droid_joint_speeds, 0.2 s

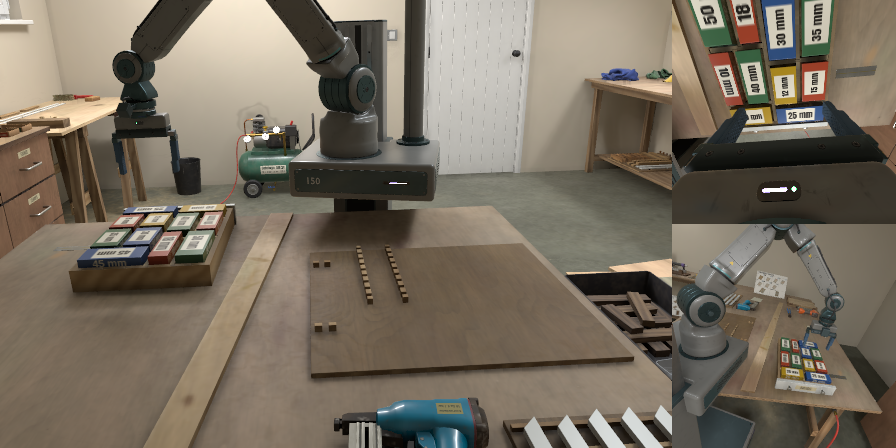R joints 31 36 -39 108 30 47 -101, 295 -421 188, -1 0 -100, 25 -97 -1, 110. Torso joints 589. Base. Camera 1427 267 485, -92 -21 -34, -21 98 -3

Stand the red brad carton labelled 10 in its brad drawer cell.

done
